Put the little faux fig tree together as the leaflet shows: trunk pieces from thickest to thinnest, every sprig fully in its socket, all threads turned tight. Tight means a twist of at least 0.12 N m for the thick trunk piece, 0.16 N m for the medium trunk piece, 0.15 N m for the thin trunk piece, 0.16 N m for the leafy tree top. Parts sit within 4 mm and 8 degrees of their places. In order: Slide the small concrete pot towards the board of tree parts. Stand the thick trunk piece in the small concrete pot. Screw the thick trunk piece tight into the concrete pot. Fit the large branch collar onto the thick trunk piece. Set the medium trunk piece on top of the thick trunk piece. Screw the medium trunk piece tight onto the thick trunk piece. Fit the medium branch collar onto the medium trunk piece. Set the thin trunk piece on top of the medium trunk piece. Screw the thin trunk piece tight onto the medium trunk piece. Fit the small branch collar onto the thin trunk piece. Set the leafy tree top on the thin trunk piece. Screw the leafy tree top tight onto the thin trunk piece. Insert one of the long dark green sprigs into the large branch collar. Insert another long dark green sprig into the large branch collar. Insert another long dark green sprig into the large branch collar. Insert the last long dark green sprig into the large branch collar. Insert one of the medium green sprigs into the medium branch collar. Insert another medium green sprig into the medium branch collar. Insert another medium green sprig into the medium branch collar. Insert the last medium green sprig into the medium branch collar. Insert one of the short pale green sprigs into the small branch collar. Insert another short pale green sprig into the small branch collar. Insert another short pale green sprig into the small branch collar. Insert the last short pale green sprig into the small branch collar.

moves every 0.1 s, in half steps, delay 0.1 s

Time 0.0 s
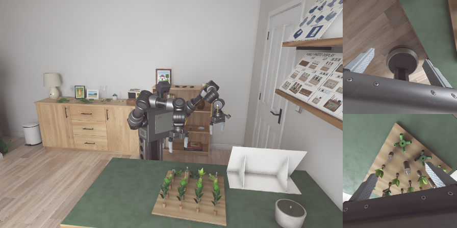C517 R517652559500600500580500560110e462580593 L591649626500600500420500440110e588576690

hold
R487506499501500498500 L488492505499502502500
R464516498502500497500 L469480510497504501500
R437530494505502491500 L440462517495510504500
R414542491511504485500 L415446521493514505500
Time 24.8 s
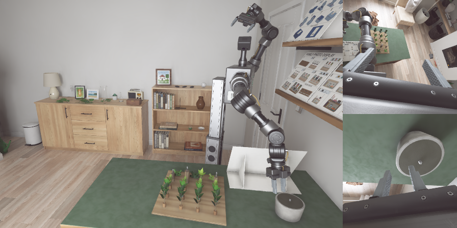C517 R647673484509597476596498527040e601565527 L619465640440559446421465550110e701465709

R553510493
R525514497
R508506499500502500500
hold
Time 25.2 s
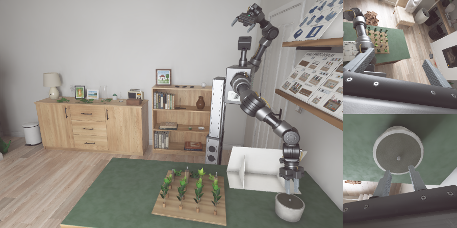C517 R660673482507597476596500527040e612569526 L620465640440559446421465550110e701465709

hold
R498500501
R498512501
R498536501
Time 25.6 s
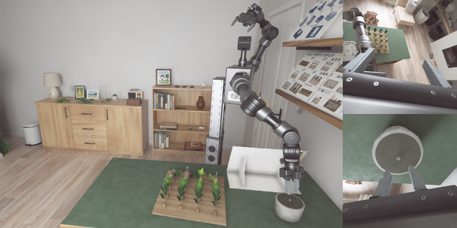C517 R659673482507597476597500526040e613570526 L619465640440559446421465550110e701465709

R501550502
R501550502
R501536502
R501520502
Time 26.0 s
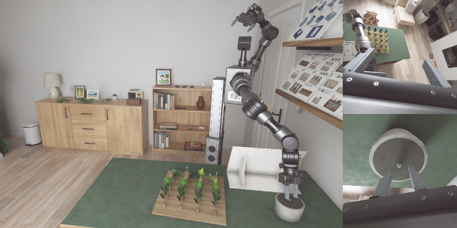C517 R659682482506597476597500526040e616575527 L619465640440559446421465550110e701465709

R500506500
R501502502
R501500502
hold
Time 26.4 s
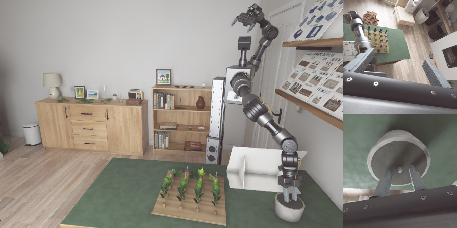C517 R659685482507597476597500526040e617576527 L619465641440559446421465550110e701465709

R500500500500498500460
hold
hold
R500498500
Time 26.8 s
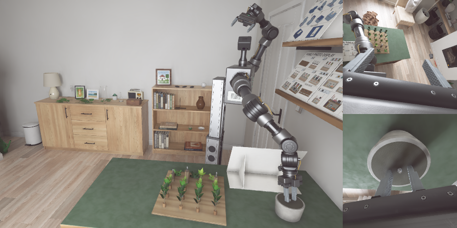C517 R659685482507597476596500527027e617576527 L619465640440559446421465550110e701465709

hold
hold
hold
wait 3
R492496501
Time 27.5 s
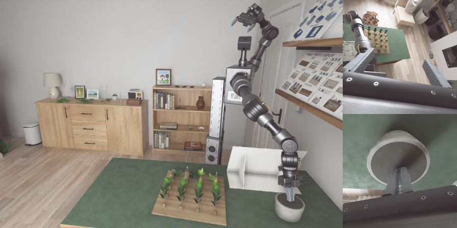C517 R659685482507597476596500527007e617576527 L619465640440559446421465550110e701465709

R484494502
R474494503
R462494508
R448494509500502504500
